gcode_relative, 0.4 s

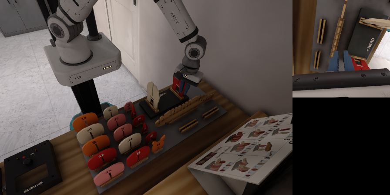R 512 343 954, 0 0 -100, -94 -34 0, 11. Base. Camera 853 -107 1495, -55 38 -74, 55 84 3

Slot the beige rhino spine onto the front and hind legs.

G91 G1 X17.9 Y16.4 Z-28.9 A-0.2 B0.2 C-14.5 S11.5
